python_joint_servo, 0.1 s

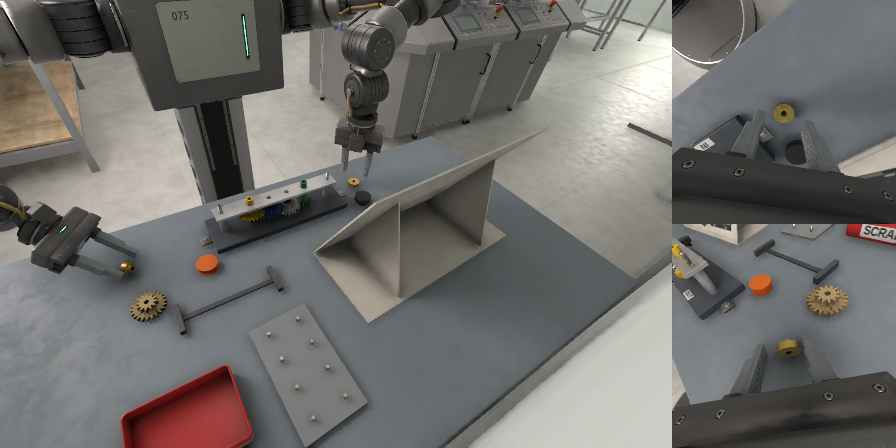R joints 95 79 -126 117 -10 8 -112, 483 -333 875, 48 66 -57, 81 -59 0, 44. L joints 110 30 -116 118 -68 8 129, 463 214 904, -1 0 -100, 73 68 0, 46. Torso joints 681. Base. Camera 1010 -214 1401, -57 40 -71, 52 85 6
right.servo_j([1.654, 1.378, -2.195, 2.050, -0.173, 0.131, -1.947])
right.gripper.move(0.044)
left.servo_j([1.924, 0.523, -2.031, 2.064, -1.186, 0.146, 2.251])
left.gripper.move(0.046)
torso.move(0.681)
base.move(0.000, 0.000, 0.000)

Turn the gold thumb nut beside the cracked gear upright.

right.servo_j([1.650, 1.376, -2.196, 2.045, -0.169, 0.135, -1.949])
